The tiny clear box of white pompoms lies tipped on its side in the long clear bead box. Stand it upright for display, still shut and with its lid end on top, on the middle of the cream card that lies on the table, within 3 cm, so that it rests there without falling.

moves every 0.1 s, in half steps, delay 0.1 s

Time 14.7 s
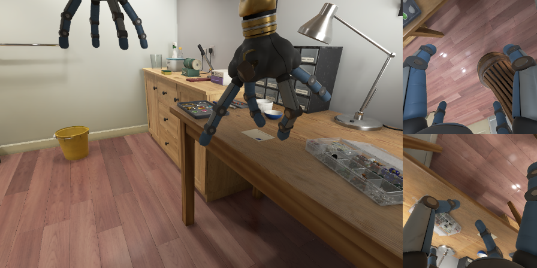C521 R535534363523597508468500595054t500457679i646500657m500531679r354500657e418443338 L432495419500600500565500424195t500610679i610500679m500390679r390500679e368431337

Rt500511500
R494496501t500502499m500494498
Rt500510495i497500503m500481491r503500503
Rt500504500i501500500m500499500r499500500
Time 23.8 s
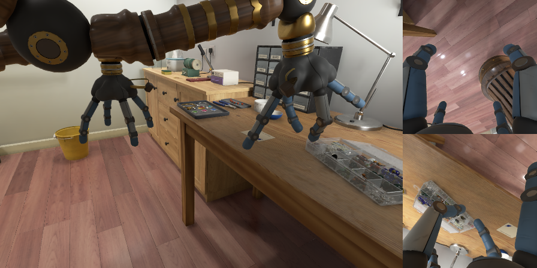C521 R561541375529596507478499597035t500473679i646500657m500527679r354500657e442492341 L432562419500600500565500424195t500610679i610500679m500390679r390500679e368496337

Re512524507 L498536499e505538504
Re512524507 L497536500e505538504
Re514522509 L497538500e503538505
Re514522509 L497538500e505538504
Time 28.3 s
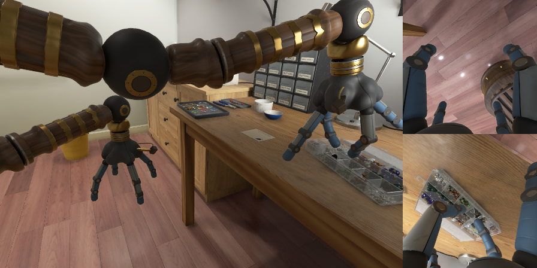C521 R587552375524597504483501598035t500473679i646500657m500527679r354500657e472502342 L432613419500600500565500424195t500610679i610500679m500390679r390500679e368550337

hold
hold
hold
hold
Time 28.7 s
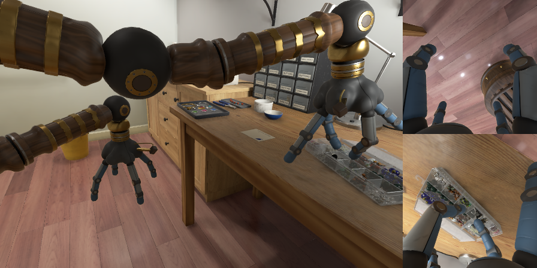C521 R588553375524597504482500598035t500473679i646500657m500527679r354500657e472502341 L432613419500600500565500424195t500610679i610500679m500390679r390500679e368550337

R496502499
R496506499
R496512499501500498500
R494516501
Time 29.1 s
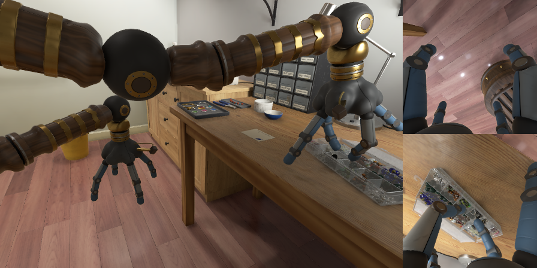C521 R588554375524597504482500598035t500473679i646500657m500527679r354500657e472503341 L432613419500600500565500424195t500610679i610500679m500390679r390500679e368550337

R493516499
R490510497
R482506493
R478500489
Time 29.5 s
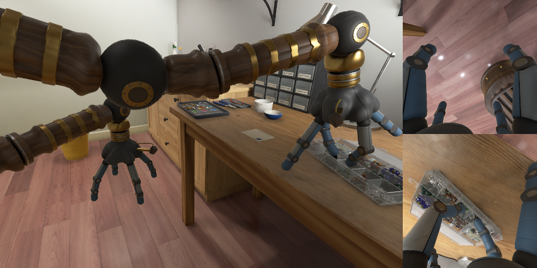C521 R587557374525597504482500598035t500473679i646500657m500527679r354500657e470506341 L432613419500600500565500424195t500610679i610500679m500390679r390500679e368550337

R476498488
R473500488
R473500488
R473500488
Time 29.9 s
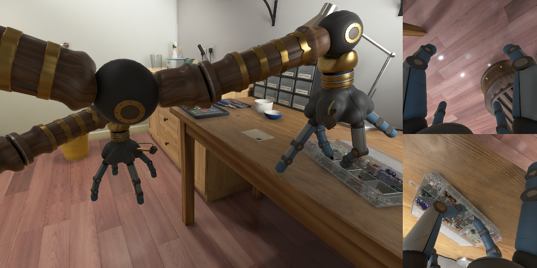C521 R582557372525597505482500598034t500473679i646500657m500527679r354500657e466514343 L432613419500600500565500424195t500610679i610500679m500390679r390500679e368550337

R475498487e486518507
R476496488
R484488492
R493480496t500499501
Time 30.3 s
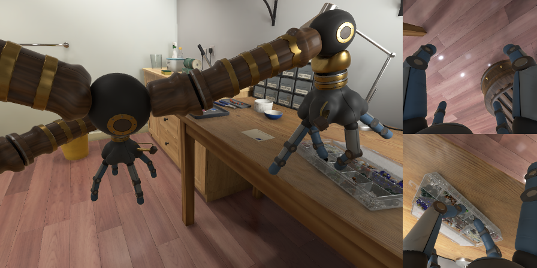C521 R577557370525597505482500598035t500473679i646500657m500527679r354500657e462519344 L432613419500600500565500424195t500610679i610500679m500390679r390500679e368550337

R497478497
R498484499
R500490500t500500499
hold
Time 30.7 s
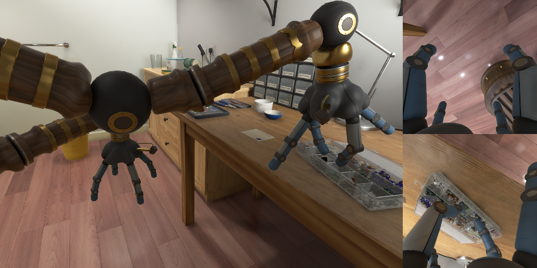C521 R577554369525597505482500598036t500472680i646500657m500527679r354500657e463519344 L432613419500600500565500424195t500610679i610500679m500390679r390500679e368550337

hold
hold
hold
hold
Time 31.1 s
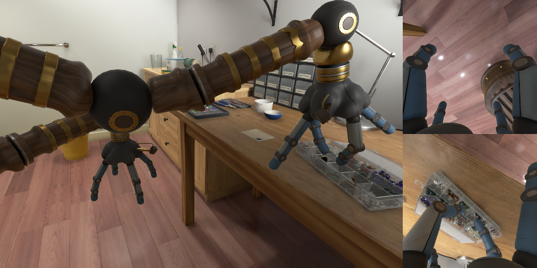C521 R578554369525597504482500598035t500472678i646500657m500527679r354500657e463518344 L432613419500600500565500424195t500610679i610500679m500390679r390500679e368550337

R497496500
hold
hold
hold
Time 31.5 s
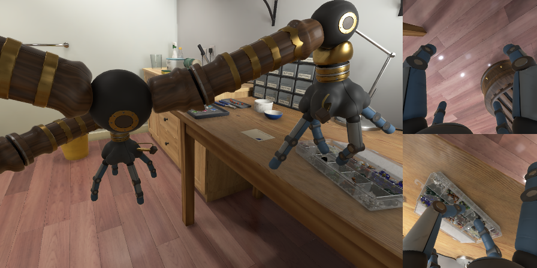C521 R578554370525597504482500598035t500472678i646500657m500527679r354500657e463518344 L432613419500600500565500424195t500610679i610500679m500390679r390500679e368550337

hold
R498496506t500501499m500498499
R500494516t500507497i497500502m500490495r503500502
R503494528t500502500i499500500m500497499r501500500
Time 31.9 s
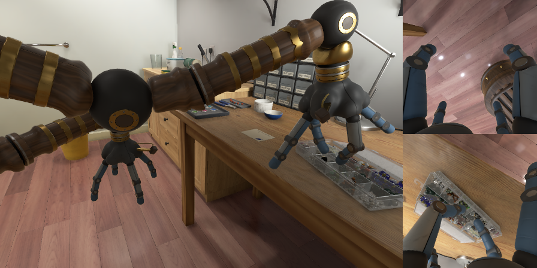C521 R578553370525597504483500598034t500473678i646500658m500527678r354500658e463518345 L432613419500600500565500424195t500610679i610500679m500390679r390500679e368550337

R505494538t500507497i496500503m500489495r504500503
R507494545502500501500t500512494i493500505m500483491r507500505
R509492549502502501500t500499500i502500499m500502501r498500499
R508492550t500492504i504500497m500511506r496500497
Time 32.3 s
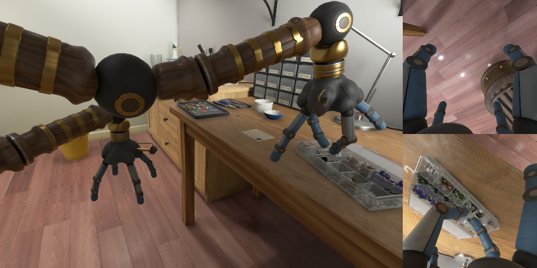C521 R580553379524597505483499599008t500484673i640500662m500512671r360500662e465512346 L432613419500600500565500424195t500610679i610500679m500390679r390500679e368550337

R509490552500500500500
R509490546500500500500i501500499r499500499
R505492541t500499501i503500497r497500497
R501494530
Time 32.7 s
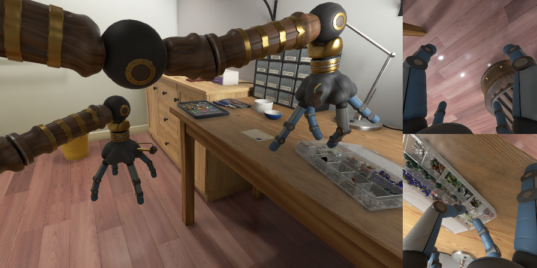C521 R582552390523597504484500599032t500474678i643500660m500525679r357500660e470499347 L432613419500600500565500424195t500610679i610500679m500390679r390500679e368550337

R500494518
R499496507
hold
R496498499500500500500
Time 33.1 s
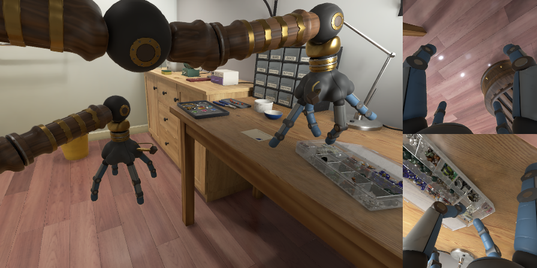C521 R583551393523597504484500599033t500474679i644500660m500526679r356500660e472492347 L432613419500600500565500424195t500610679i610500679m500390679r390500679e368550337

hold
hold
R493496499
hold
